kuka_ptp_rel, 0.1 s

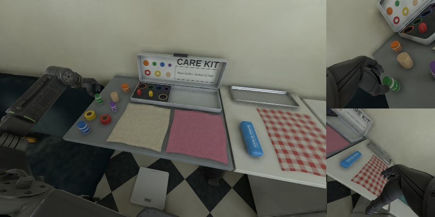R joints -65 69 92 127 88 -81 17, 350 -440 221, 0 0 -100, 100 0 0, 81, tips 13 -10 103, 18 89 104, 3 90 105, -11 90 102, -24 88 86. L joints 26 66 -11 82 64 -61 3, 548 526 77, 7 0 -100, -99 -10 -7, 33, tips 13 -17 105, 20 -62 105, 5 -62 105, -9 -34 56, -18 -33 50. Torso joints 690. Base. Head 16 46. Camera 129 22 511, 67 19 -72, 28 -96 0

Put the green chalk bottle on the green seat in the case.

L: PTP_REL {A1 -0.27, A2 -0.34, A3 -0.12, A4 -0.28, A5 -0.24, A6 0.52, A7 -0.13}
L: GRIP(24.3)
L: SET_thumb({thumb_x 0.1, thumb_y 6.3, thumb_z 0.0})
L: SET_index({index_x 0.0, index_y -3.6, index_z 0.0})
L: SET_middle({middle_x 0.0, middle_y -3.3, middle_z 0.0})
